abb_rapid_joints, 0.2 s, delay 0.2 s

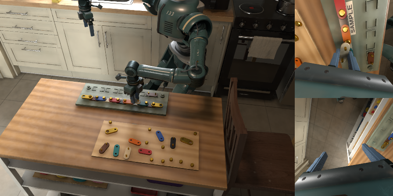R joints 112 33 -99 79 -73 97 -135, 525 -185 269, 0 0 -100, 0 100 0, 110. L joints 72 57 -76 101 -99 92 -20, 457 294 76, -3 1 -100, -88 -47 2, 25. Torso joints 384. Base. Camera 838 1180 1043, -32 -63 -71, -89 46 0
T_ROB_R: MoveAbsJ [111.7,33.2,-98.8,78.8,-72.8,96.7,-134.8], vmax, fine, tool0;
T_ROB_R: g_MoveTo 110.0;
T_ROB_L: MoveAbsJ [72.0,57.1,-76.3,100.5,-99.3,91.8,-19.7], vmax, fine, tool0;
T_ROB_L: g_MoveTo 24.8;
Set_torso [383.7];
Set_base [0.0,0.0,0.0];

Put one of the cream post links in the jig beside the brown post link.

T_ROB_L: MoveAbsJ [68.7,53.5,-76.5,112.5,-100.6,92.5,12.5], vmax, fine, tool0;
T_ROB_L: g_MoveTo 0.0;
Set_base [-0.3,0.0,0.0];
